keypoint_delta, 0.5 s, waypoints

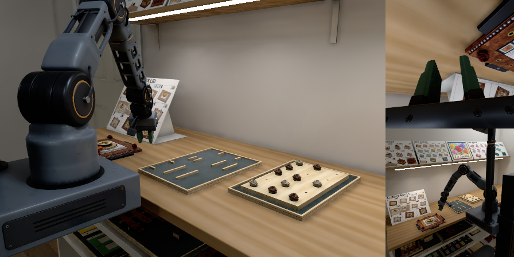R -181 299 1160, 3 93 36, -100 0 8, 30. Base. Camera 1165, 0 22 97, 100 1 0

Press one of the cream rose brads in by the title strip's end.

R636497374502510460503510469
